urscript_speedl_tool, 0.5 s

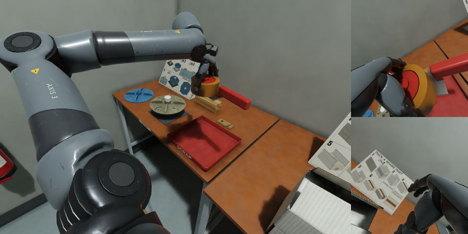R 561 302 41, 35 91 21, 74 -41 54, 88, tips 17 -6 124, 28 99 125, 6 99 125, -17 100 121. L 111 263 570, 1 100 -1, -62 0 -78, 96, tips 17 6 123, 30 -114 118, 6 -111 124, -18 -103 122. Base. Head 55 36. Camera 1456, 0 59 81, 100 0 0

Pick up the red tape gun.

speedl(in_tool([-0.001, 0.000, 0.000, 0.00, 0.00, 0.00]), a=5) # right
rq_move(20) # right
set_thumb([0.000, 0.000, 0.000]) # right
set_index([0.000, 0.000, 0.000]) # right
set_middle([0.000, 0.000, 0.000]) # right
set_ring([0.000, 0.000, 0.000]) # right
speedl(in_tool([0.001, -0.002, 0.000, 0.00, 0.00, 0.00]), a=5) # left
rq_move(22) # left
set_thumb([0.000, 0.000, 0.000]) # left
set_index([0.000, 0.000, 0.000]) # left
set_middle([0.000, -0.002, 0.000]) # left
set_ring([0.000, 0.000, 0.000]) # left
set_base([0.001, 0.000, 0.352])
set_head([0.00, 0.00])
